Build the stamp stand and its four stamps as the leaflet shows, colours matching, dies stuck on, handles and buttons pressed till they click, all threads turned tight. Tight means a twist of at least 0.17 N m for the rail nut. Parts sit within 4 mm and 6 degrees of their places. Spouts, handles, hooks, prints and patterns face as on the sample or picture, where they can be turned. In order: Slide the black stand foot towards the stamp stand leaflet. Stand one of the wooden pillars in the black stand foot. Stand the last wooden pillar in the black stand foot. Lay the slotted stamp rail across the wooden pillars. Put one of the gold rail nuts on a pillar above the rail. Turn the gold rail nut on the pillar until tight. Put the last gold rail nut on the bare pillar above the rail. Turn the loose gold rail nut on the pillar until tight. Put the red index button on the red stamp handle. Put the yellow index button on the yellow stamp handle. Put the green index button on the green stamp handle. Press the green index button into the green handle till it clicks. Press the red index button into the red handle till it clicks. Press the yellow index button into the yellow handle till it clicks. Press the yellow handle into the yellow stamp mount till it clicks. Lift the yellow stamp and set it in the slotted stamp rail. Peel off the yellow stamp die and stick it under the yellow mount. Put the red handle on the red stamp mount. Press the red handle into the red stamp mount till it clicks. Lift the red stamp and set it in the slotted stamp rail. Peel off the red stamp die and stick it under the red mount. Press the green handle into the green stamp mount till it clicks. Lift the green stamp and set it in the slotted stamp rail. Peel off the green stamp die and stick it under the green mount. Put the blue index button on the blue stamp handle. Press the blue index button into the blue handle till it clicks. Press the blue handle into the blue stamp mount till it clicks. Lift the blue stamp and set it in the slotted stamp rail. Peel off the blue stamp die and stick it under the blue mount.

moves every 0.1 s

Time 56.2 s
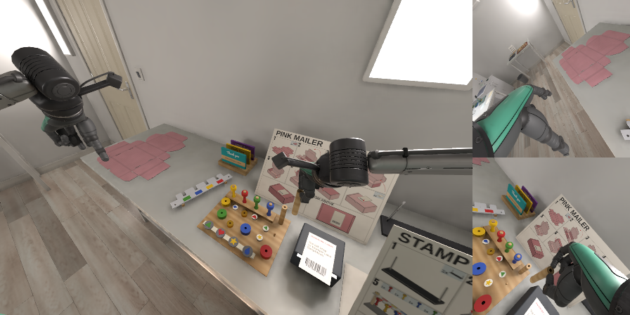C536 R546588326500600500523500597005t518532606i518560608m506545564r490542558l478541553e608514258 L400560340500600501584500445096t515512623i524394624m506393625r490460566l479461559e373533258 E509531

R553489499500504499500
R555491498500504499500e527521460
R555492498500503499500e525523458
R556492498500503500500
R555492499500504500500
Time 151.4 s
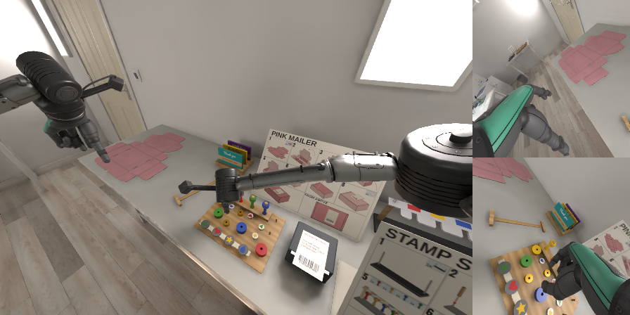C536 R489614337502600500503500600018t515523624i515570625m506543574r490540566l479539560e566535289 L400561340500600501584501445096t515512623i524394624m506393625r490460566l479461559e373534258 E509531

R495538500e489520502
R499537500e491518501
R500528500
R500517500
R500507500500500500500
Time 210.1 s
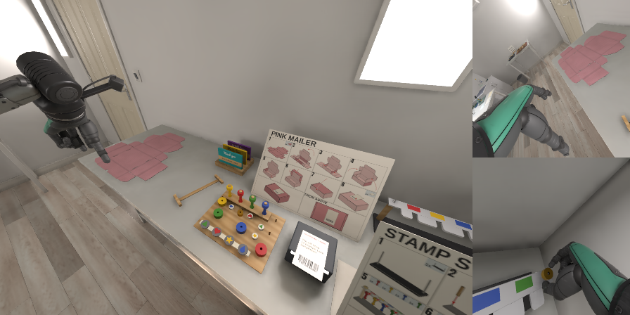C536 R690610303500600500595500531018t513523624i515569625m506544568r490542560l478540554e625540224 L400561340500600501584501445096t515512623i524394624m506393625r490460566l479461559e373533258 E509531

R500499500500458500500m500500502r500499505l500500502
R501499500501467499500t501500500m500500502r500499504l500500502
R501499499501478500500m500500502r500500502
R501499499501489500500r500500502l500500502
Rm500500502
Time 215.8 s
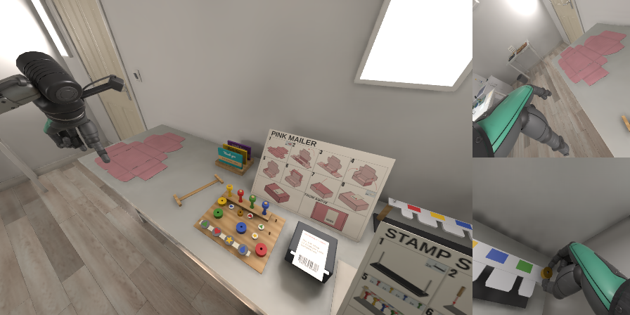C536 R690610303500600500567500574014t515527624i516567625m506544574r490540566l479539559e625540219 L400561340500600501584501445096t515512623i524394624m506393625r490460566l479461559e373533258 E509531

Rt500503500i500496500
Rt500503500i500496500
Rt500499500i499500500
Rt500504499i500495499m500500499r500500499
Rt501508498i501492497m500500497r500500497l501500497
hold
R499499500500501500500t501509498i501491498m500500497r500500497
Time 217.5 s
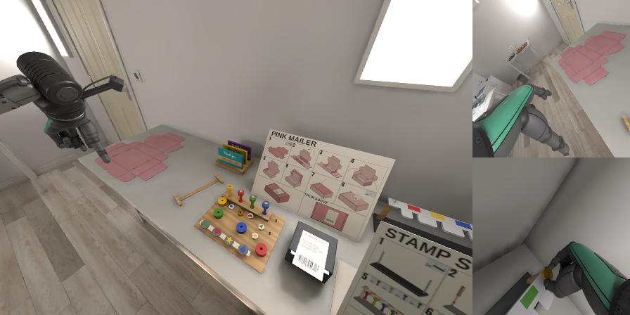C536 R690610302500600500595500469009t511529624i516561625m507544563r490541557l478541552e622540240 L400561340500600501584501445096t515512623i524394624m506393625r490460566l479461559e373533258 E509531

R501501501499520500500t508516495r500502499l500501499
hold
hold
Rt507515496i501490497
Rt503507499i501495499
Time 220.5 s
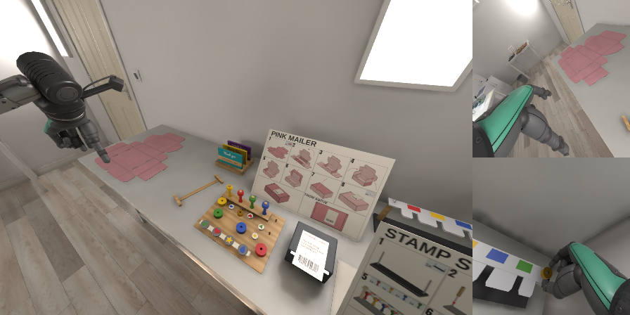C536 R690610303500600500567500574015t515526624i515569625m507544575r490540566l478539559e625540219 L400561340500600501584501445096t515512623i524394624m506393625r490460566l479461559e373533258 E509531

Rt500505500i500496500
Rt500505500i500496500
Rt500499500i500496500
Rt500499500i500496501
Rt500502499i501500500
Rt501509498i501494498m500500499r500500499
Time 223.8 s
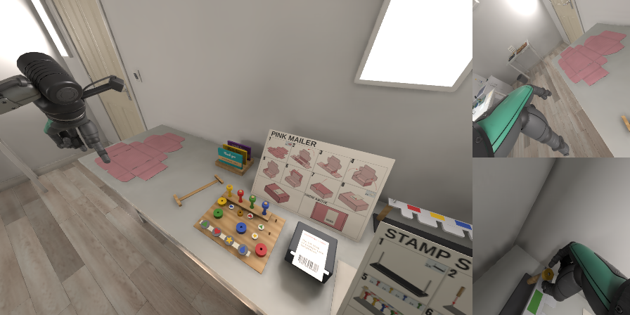C536 R690610303500600500588500453019t515523624i515569625m507544568r490541559l478540554e619541246 L400561340500600501584501445096t515512623i524394624m506393625r490460566l479461559e373533258 E509531

R500500500500498500500m500499505
R500500500500492500500r500500504l500500502
R501500500500482500500i499500500m500500502r500500502l500500502
R501500500500468500500r500500502
R500499499500457500500l500500502
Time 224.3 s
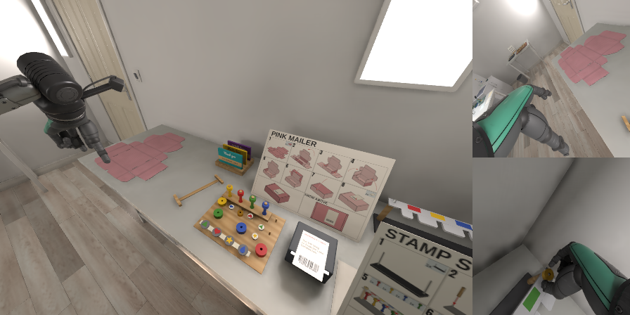C536 R690610303500600500597500477018t515524625i515570626m506543574r490540565l478539558e622540237 L400561340500600500584500445096t515512623i524394624m506393625r490460566l479461559e373533258 E509531

R499499499500453499500m500500501
R499499500501452499500
R499499500501453500500
R500499500501456500500
R501499500501465499500
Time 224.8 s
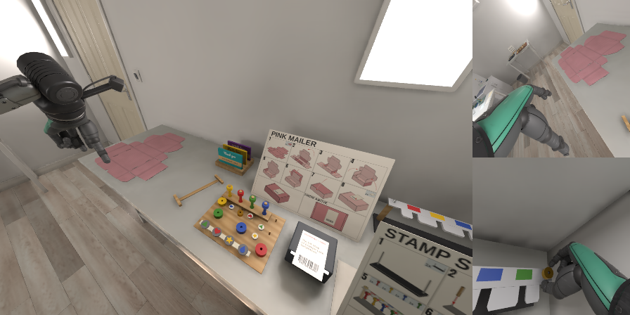C536 R690610303499600499583501556018t515523625i515570626m506543574r490540566l478539559e625540220 L400561340500600501584501445096t515512623i524394624m506393625r490460566l479461559e373533258 E509531

R502499499501475499500
R501499499500487500500
hold
hold
Rt500505500i500494500
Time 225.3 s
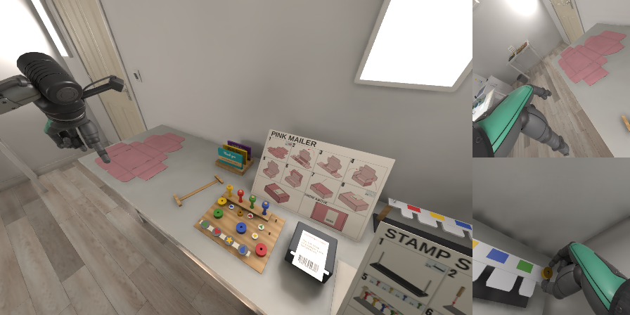C536 R690610303500600500567500574018t515523625i515570626m506543574r490540566l478539559e625540219 L400561340500600501584501445096t515512623i524394624m506393625r490460566l479461559e373533258 E509531

Rt500507500i500493500
Ri501493500
Rt500506500i501492500
Rt500504499i501494499
R500500500t501509497i502490496m500500498r500500498l501500498
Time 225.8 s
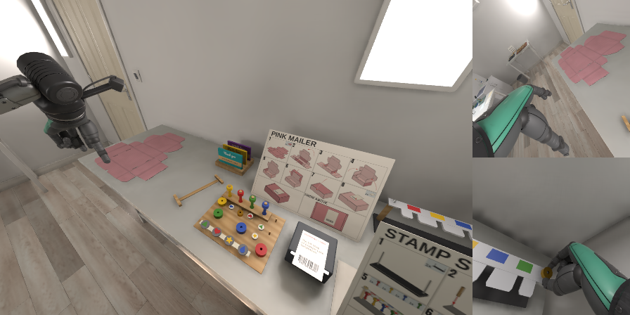C536 R690610303500600500567500574010t515529625i515564627m506543574r490540566l478539559e625540219 L400561340500600501584501445096t515512623i524394624m506393625r490460566l479461559e373533258 E509531

Rt501514495i502485494m500500497r500500497
Rt501515495i502484494m500500497r500500497l501501497
R499499500501502500500m500500497r500500497
R499499500501507500500t502515496m500500497r500500497l501500498
R499499500500516500500i503484495m500500497r500500497l500500498
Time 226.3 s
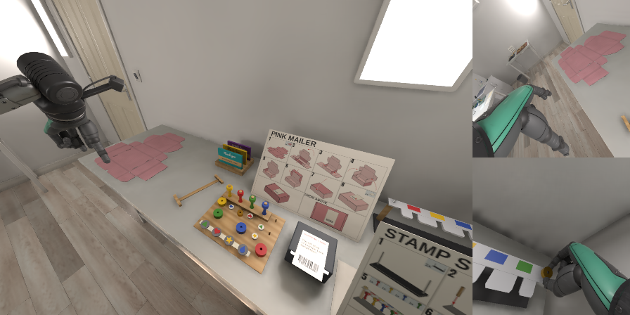C536 R690610303500600500571500571008t515530624i515563625m507544570r490540562l479540556e625540219 L400561340500600501584501445096t515512623i524394624m506393625r490460566l479461559e373533258 E509531

R499499501499528501500t503516496m500500497r500500497l500500498
R499500501500537500500m500500497l500500498
R500500501500543500500t503516495m500500497r500501497l500501498e499497522
R500500501500546500500t504516495m500500497l500501498
R501500502499548500500
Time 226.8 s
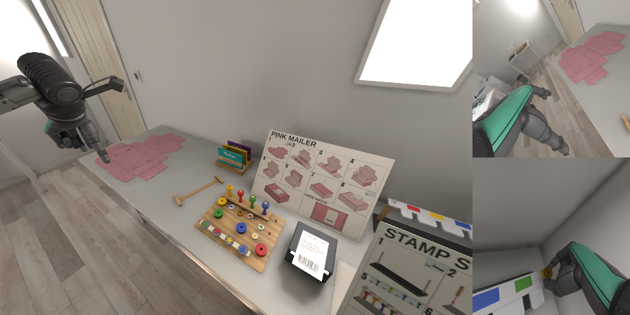C536 R690610303500600501599500513008t513529624i516562625m507544565r490541557l479541552e624540227 L400561340500600501584501445096t515512623i524394624m506393625r490460566l479461559e373533258 E509531

R501501501499548500500m500501498r499501499l500501499
R500501501499540500500
R500501501499530500500t507518495i501487496m500501499r499501499l500501499e486503540
R501501501500517500500
hold
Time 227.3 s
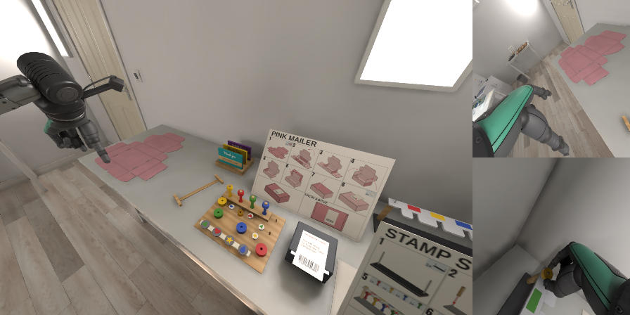C536 R690610302500600500588500453010t512529624i515561625m507545563r490542556l478542551e619541246 L400561340500600501584501445096t515512623i524394624m506393625r490460566l479461559e373533258 E509531

R501501501
hold
Rt507514496i502489496r500501500
Rt503506499i501496499
Rt500499500i500501500r500499500
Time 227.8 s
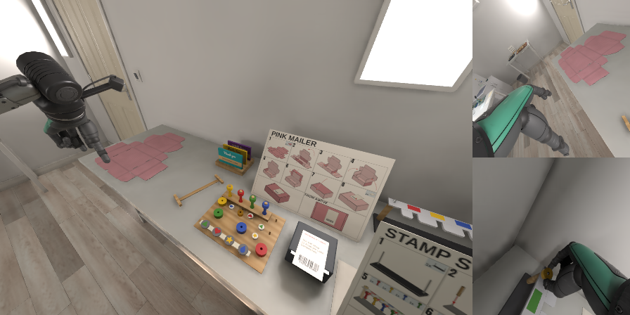C536 R690610303501600500588500452010t513528624i515562625m507545563r490543556l478542551e619541246 L400561340500600501584501445096t515512623i524394624m506393625r490460566l479461559e373533258 E509531

Rt500499500i500501500r500499500
Rt500499500i499502500
Rt501498500i500502500
Rt502496500i500506500m500500501r500500501l500500501
Rt503495500i500506500m500498504r500500503l500498504
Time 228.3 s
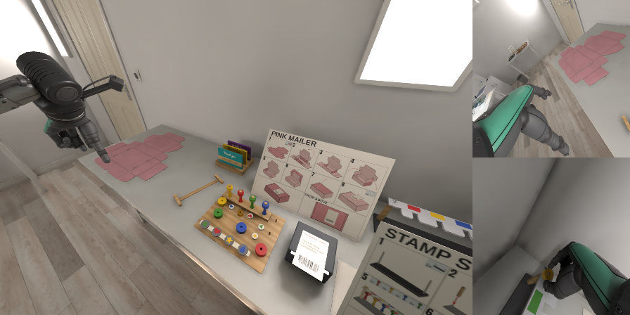C536 R690610303500600500588500453016t512525624i515566626m507545563r490542556l478542551e619541247 L400561340500600501584501445096t515512623i524394624m506393625r490460566l479461559e373533258 E509531

Rt504495500m500499503r500499503l500499503
Rm500499507r500499506l501498505
Rt503498500m499500506r500499505l500500503
R500500500500494500500m499500506r500500504l500500502
R500500500500487500500m500500502r500500502l500500502
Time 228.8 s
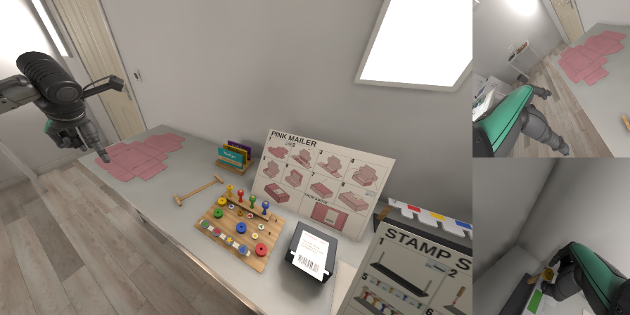C536 R690610303500600500589500455021t516521624i515570626m506543572r490540564l478540557e619541245 L400561340500600501584501445096t515512623i524394624m506393625r490460566l479461559e373533258 E509531

R501500499500473500500t501500500m500500502r500500502
R501499500500461500500r500500502
R500499499500454499500t499501500l501500501
R499499499501452499500t499502500
R500498500501452500500t498503500
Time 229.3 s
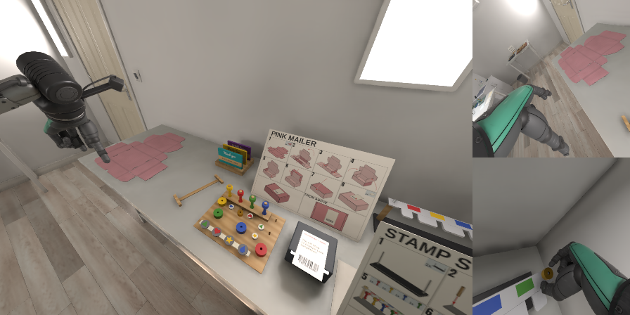C536 R690610303500600500598500521020t516522624i515570626m506543574r490540566l479540559e624539226 L400561340500600501584501445096t515512623i524394624m506393625r490460566l479461559e373533258 E509531

R500499500500454500500t499502500l500499501
R501499500501462499500
R501499499501471499500
R501499499501482500500
hold
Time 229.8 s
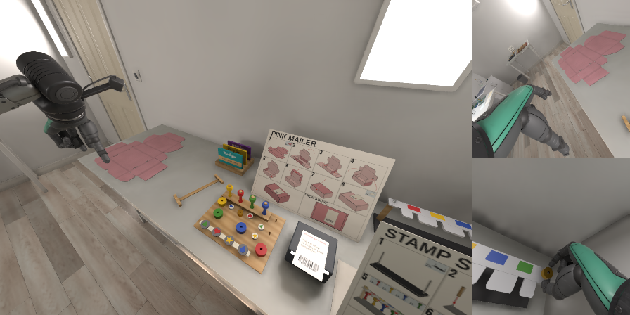C536 R690610303500600500568500573018t515523624i515570626m506543574r490540566l478539560e625540219 L400561340500600501584501445096t515512623i524394624m506393625r490460566l479461559e373533258 E509531

hold
Rt500501500i500497500
Rt500504500i500494500
Ri500494500
Rt500504500i500494500
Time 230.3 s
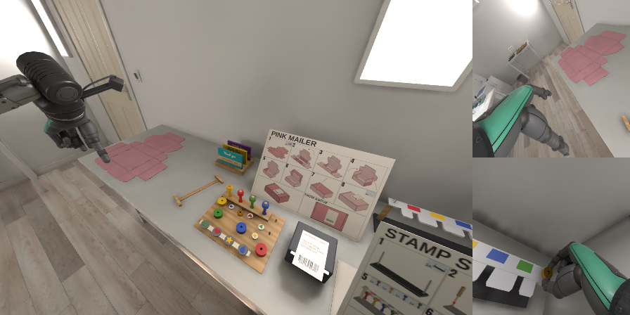C536 R690610303500600500567500574012t515527624i515565626m506543574r490540566l478539560e625540219 L400561340500600501584501445096t515512623i524394624m506393625r490460566l479461559e373533258 E509531

Rt499504500i500494500
Rt500504500i500498499
Rt500501500i501495499
Rt501506498i502490497m500500499r500500499l501500499
Rt501512496i502484495m500500497r500500497l501500497
Rt501515495i502482494
Rm500500497r500500497l501500497
R500499500500505500500m500500497r500500497l501501497
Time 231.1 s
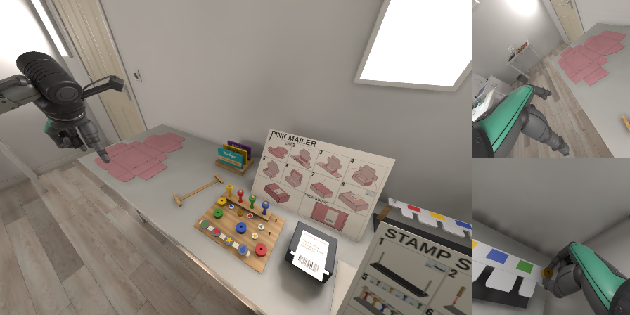C536 R690610303500600500567500574008t515529624i515562626m506544571r490540563l479539557e625540219 L400561340500600501584501445096t515512623i524394624m506393625r490460566l479461559e373533258 E509531

R500499500500512500500t501514496m500500497
R499499500500523500500m500500497r500500497l500500498
R499500500500534500500m500500497l500500498
R500500500500541500500m500500497r500501497l500500498e500497518
R500500500500545500500
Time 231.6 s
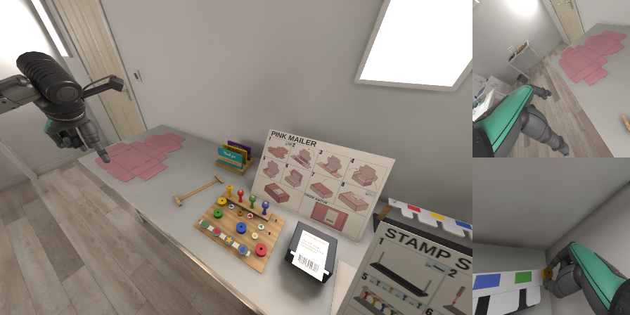C536 R690610303500600500593500536009t514529624i515562625m506544566r490540559l479540553e625540222 L400561340500600501584501445096t515512623i524394624m506393625r490460566l479461559e373533258 E509531

R500500500499548501500t503515496m500500497r500501498l500501499
R500501500499549501500
R500501501499543500500
R500501501499534500500i502486495m500501499r499501499l500501499
R500501500499522501500
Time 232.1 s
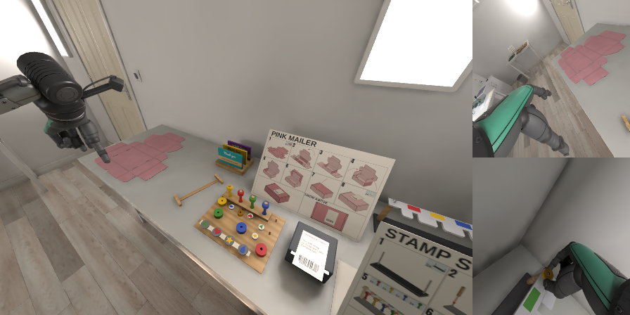C536 R690610303501600500592499461009t513528624i516560625m506544563r490541557l478541552e620541243 L400561340500600501584501445096t515512623i524394624m506393625r490460566l479461559e373533258 E509531

R500501500500510501500t506516496r500501499
hold
R500501500500500500500
hold
hold
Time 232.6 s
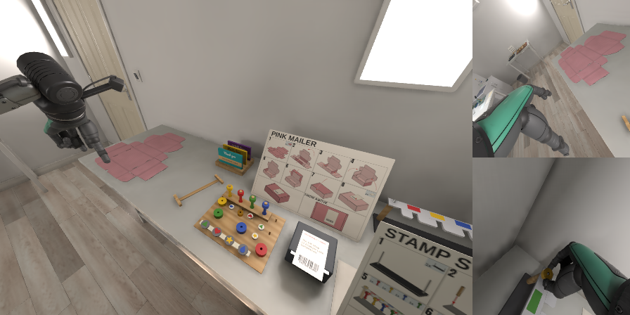C536 R690610303501600500588500453010t514528624i516560625m506545563r490542556l478542551e619542246 L400561340500600501584501445096t515512623i524394624m506393625r490460566l479461559e373533258 E509531

R501501501t503508498i501493498
Rt499500500i500499500
Rt500499500i500501500
Rt501499500i500502500
Rt501499500i500502500
Rt501498500i500503500
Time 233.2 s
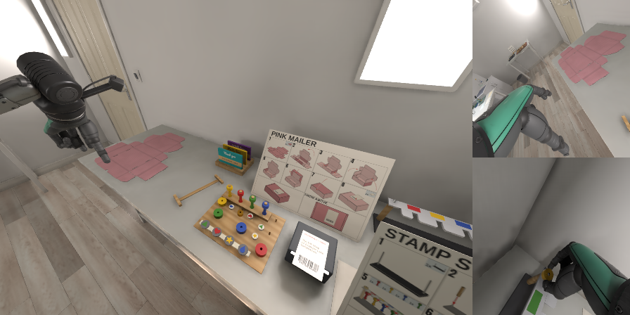C536 R690610303500600500588500453013t513525624i515563625m506545563r490542556l478542551e619542246 L400561340500600501584501445096t515512623i524394624m506393625r490460566l479461559e373533258 E509531

Rt501495500i499507500m500499504r500500503l500500502
Rt502495500r500499504l500499503
Rt502495500m500499508r500497505l501498506
Rt502497500i500502500m500500505r500499505
R500500500500497500500m500501504r500500504l500500503e501495496
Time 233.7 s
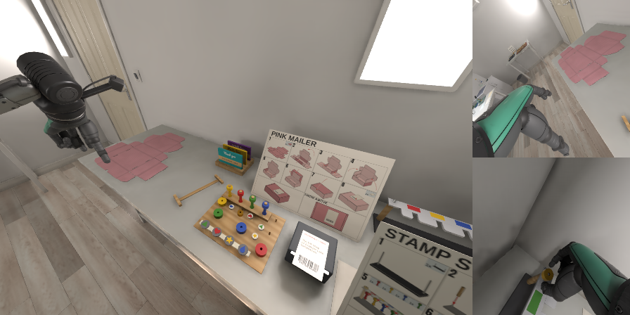C536 R690610303500600500588500453021t515520624i515570626m506543570r490540562l479540557e619542247 L400561340500600501584501445096t515512623i524394624m506393625r490460566l479461559e373533258 E509531

R500500500500491500500m500500502r500501503l500500502
R500500500500479500500m500500502r500500502l500500502
R500499500500465500500t500501500m500500502r500500502
R500499499500456499500t499502501m500500502
R500499499501452499500t499503500l500499501
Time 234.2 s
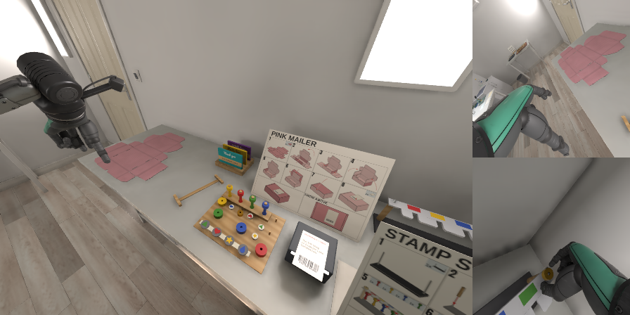C536 R690610303500600499600500497021t516521624i515571626m507544573r490540566l478540559e623539232 L400561340500600501584501445096t515512623i524394624m506393625r490460566l479461559e373533258 E509532

R500498500501452500500t499503500
R500498500501453500500
R500499500501458499500t500501500
R501499499501467499500
R501499500501478500500
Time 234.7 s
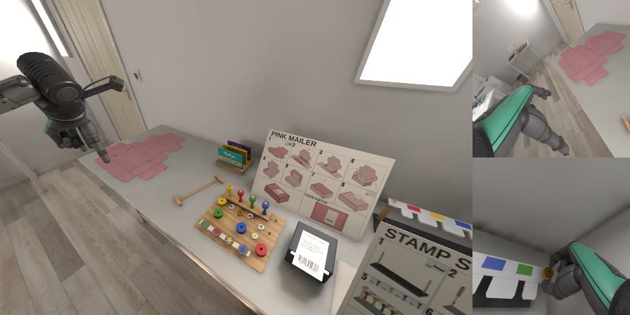C536 R690610303500600500574500567019t515523624i515570626m507543574r490541566l478539560e625540219 L400561340500600501584501445096t515512623i524394624m506393625r490460566l479461559e373533258 E509531

R502499500500489500500
R501499500
hold
Rt500505500i500494500
hold
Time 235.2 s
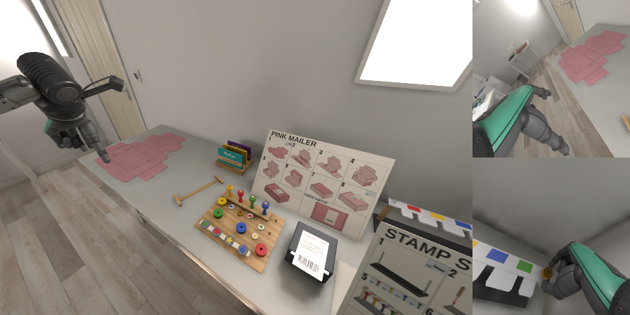C536 R690610303500600500567500574017t515524624i515569626m507543574r490541566l478539560e625540219 L400561340500600501584501445096t515512623i524394624m506393625r490460566l479461559e373533258 E509531

Rt500505500i500494500
Rt500504500i501494500
Rt500504500i500496500
Rt500503499i500495499l501500499
Rt501507498i501491497m500500498r500500497l501501498
Rt501509497i502490496m500500497l501500497
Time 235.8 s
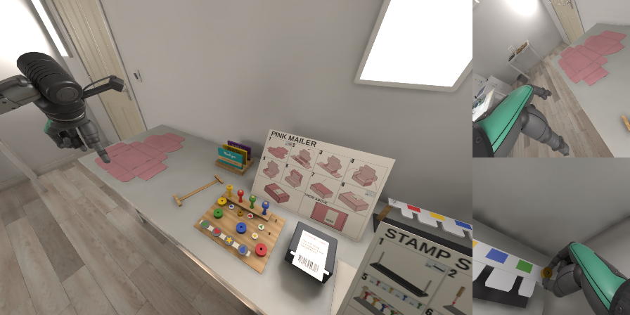C536 R690610303500600500567500574009t515529624i515563626m507544573r490541564l479539559e625540219 L400561340500600501584501445096t515512623i524394624m506393625r490460566l479461559e373533258 E509531

R499500500500503500500t501511498i502489497m500500497r500500497l501500497
R499500500500509500500m500500497r500500497
R499500500500518500500t501510498m500500497l500500497
R499500501500530501500t502511497i502487496m500500497r500500497
R499500501500539501500t503512496i502486495m500500497l500500498
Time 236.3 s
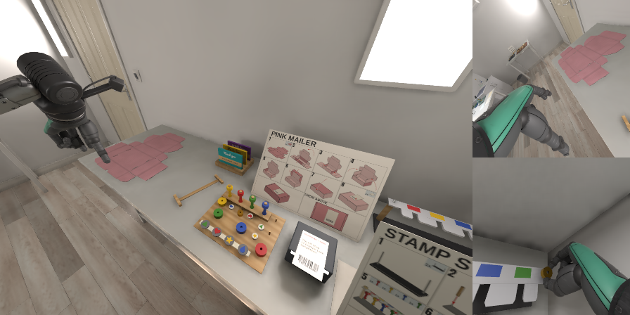C536 R690610302499600500588501548008t514530624i516563626m507544568r491540560l479539554e625540220 L400561340500600501584501445096t515512623i524394624m506393625r490460566l479461559e373533258 E509531

R500501501500544500500t503514496i502484495m500500497r500500497l500501498e499496524
R500501502500547500500t504516495i502484495m500500497
R500500502500548500500m500500497r499501498l500501498
R500501502499546500500i502486495m500501498
R500501502499538500500t506517495m500501498r500501499l500501499
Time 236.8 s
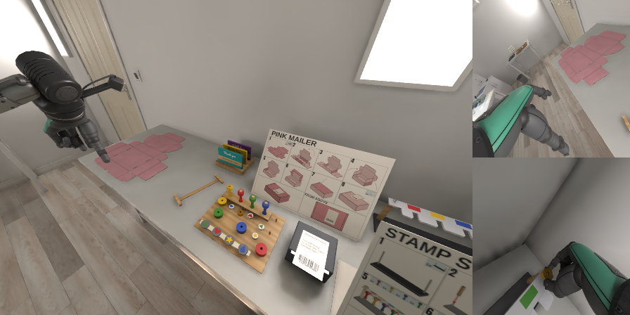C536 R690610302500600500595500469009t512529624i516561625m507544564r490541557l479540552e622539237 L400561340500600501584501445096t515512623i524394624m506393625r490460566l479461559e373533258 E509531

R500502501499527500500
R501501501500514500500t508518495i502487496r500501499l500501499
R501501502500505500500
hold
hold
Rt506512497i501490497r500501500
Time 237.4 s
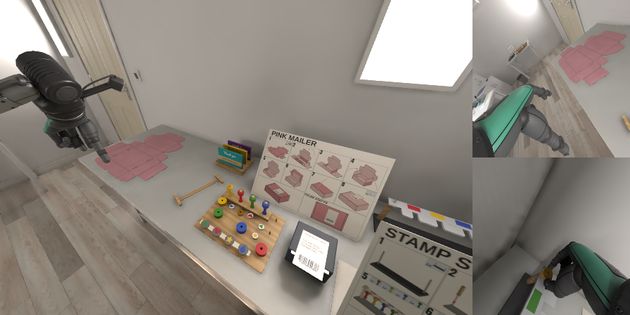C536 R690610302500600500588500453009t512529624i515561625m507545563r490542556l478542551e619541247 L400561340500600501584501445096t515512623i524394624m506393625r490460566l479461559e373533258 E509531

Rt502504499i501497499r500501500
Rt500499500i500501500r500499500
Rt500499500i500501500r500499500
Rt501499500i500502500
Rt501498500i500502500
Rt503495500i500507500m500500502r500500502l500499501
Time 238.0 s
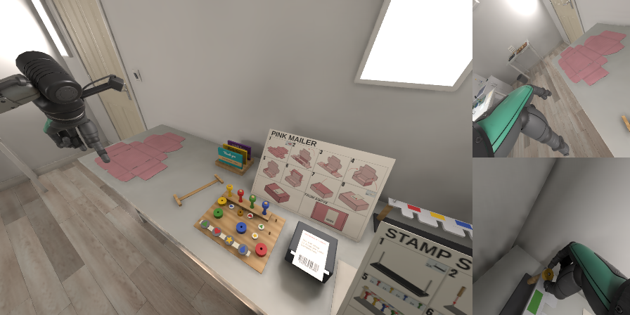C536 R690610303500600500588500453014t510525624i515564626m507545563r490542556l478541551e619541247 L400561340500600501584501445096t515512623i524394624m506393625r490460566l479461559e373533258 E509531

Rt504495500m500499505r500500504l501497503
Rt505495500m500500506r500499503l501498505
Rt504497500m499500506r500499506
R500500500500499500500t504498500m499500506l500500502
R500500500500493500500m500500502r500500504l500501503
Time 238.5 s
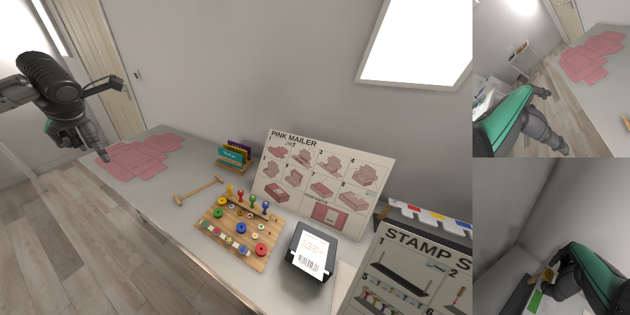C536 R690610303500600500589500454022t516521624i515570626m506544572r490540564l479539556e619541246 L400561340500600501584501445096t515512623i524394624m506393625r490460566l479461559e373533258 E509531

R500500500500484500500m500500502
R501500499500471500500t500500501m500500502r500500502l500500503
R500499499500459500500
R500499499500453499500t498501501
R500499499501452499500t498502500m500500501
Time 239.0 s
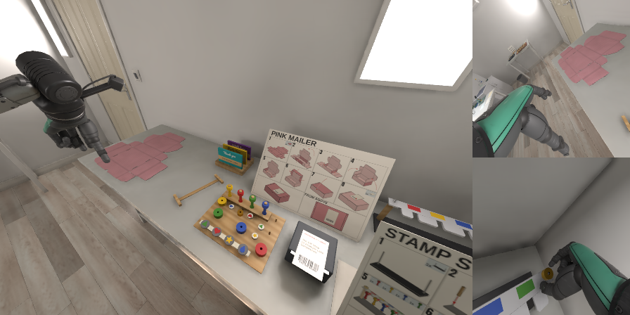C536 R690610303500600499599500516021t516521625i515570626m506544574r490540566l478539559e624539229 L400561340500600501584501445096t515512623i524394624m506393625r490460566l479461559e373533258 E509531

R500499499501453500500t498503500
R500499500501455500500
R501498500501463499500
R501498500501473499500
R501499499500485500500
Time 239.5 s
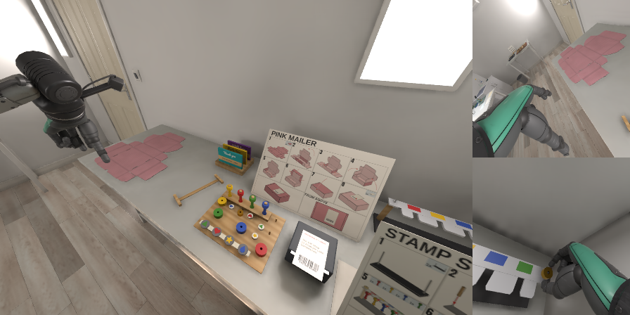C536 R690610303500600500569500573019t515523625i515570626m506544574r490540566l478539559e625540219 L400561340500600501584501445096t515512623i524394624m506393625r490460566l479461559e373533258 E509531

hold
R500500500
Rt500504500i500497500
Rt500506500i500495500
Rt500506500i500495500
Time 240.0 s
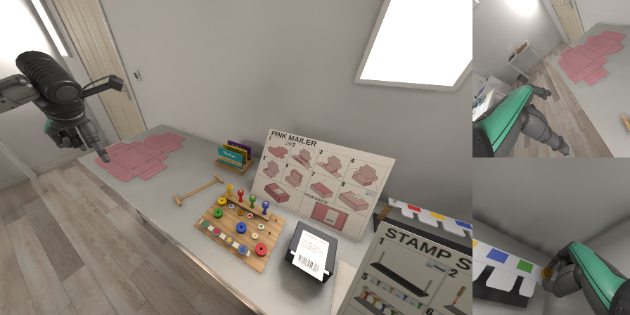C536 R690610303500600500567500574013t515528625i516567626m506544574r490540566l478539559e625540219 L400561340500600501584501445096t515512623i524394624m506393625r490460566l479461559e373533258 E509531

Rt500506500i500494500
Rt500501500i500494500
Rt500502499i500498499
Rt501508498i501493498m500500499r500500499
Rt501515496i502488496m500500497r500500497l501500497
R500499500501501500500t501519494i502484495
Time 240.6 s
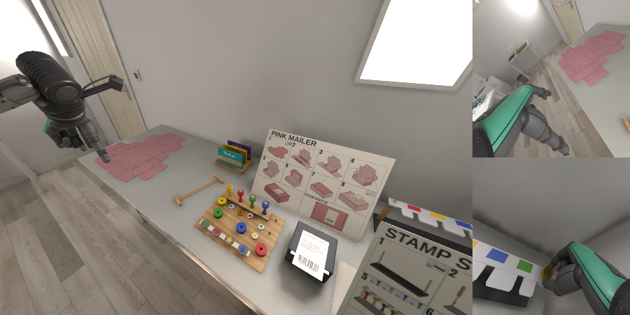C536 R690610302500600500568500574008t515530625i516563625m506544572r491540564l479539558e625540219 L400561340500600501584501445096t515512623i524394624m506393625r490460566l479461559e373533258 E509531

R500499500501506500500m500500497r500500497
R500500500500514500500m500500497r500500497l501500498
R500500500499526500500t502517495m500500497l500500498
R500500501500535500500m500500497r499500497l500500498e501496511
R500500501500542500500m500500497l500500498
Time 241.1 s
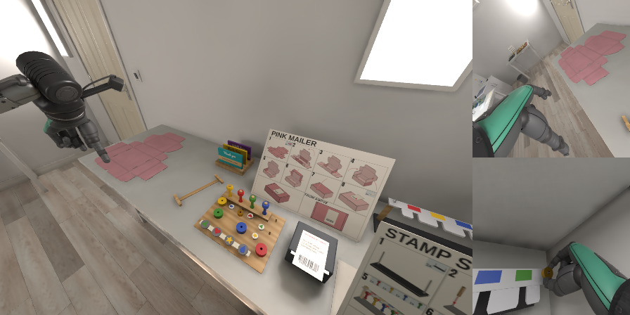C536 R690610303500600500591500540008t514530625i515563625m507544568r490540560l479539554e625540221 L400561340500600501584501445096t515512623i524394624m506393625r490460566l479461559e373533258 E509531

R501500501500546501500m500500497r500501497l500501498
R501501500500548501500
R501501500499548500500t504518494m500500497r500501498l500501498
R501501500499542500500
R501502500499532500500
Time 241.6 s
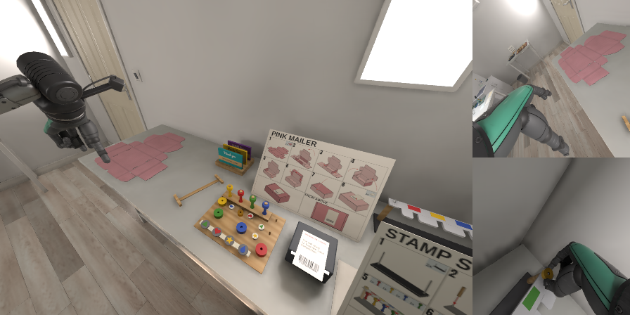C536 R690610302500600500593500463009t512529625i515561625m507544564r490541557l478541552e622540240 L400561340500600501584501445096t515512623i524394624m506393625r490460566l479461559e373533258 E509531

R501501500500519500500t506519495i502487496m500501499r500501499l500501499
R501501500500508501500
hold
hold
Rt507517495i502489496r499501499
